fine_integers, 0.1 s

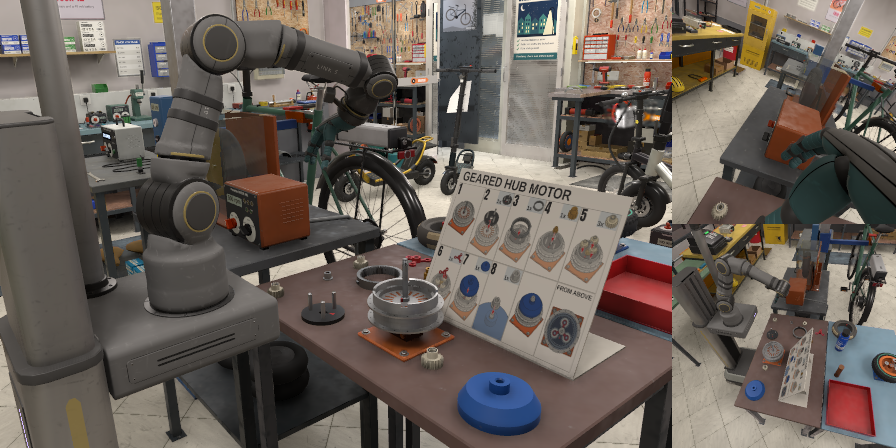R 393 86 305, -40 10 -91, 24 97 0, 73, tips 13 -3 105, 18 82 105, 3 82 105. Base. Camera -260 -860 520, 57 77 -29, 80 -60 -4
39345,8551,30473,-3246,-26956,-716,7288,1268,-344,10491,1778,8185,10537,347,8222,10547,0,0,0

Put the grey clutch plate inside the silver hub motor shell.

38669,7729,27520,-685,-26477,-158,7311,1276,-374,10485,1773,8192,10534,348,8228,10500,-1,12,6
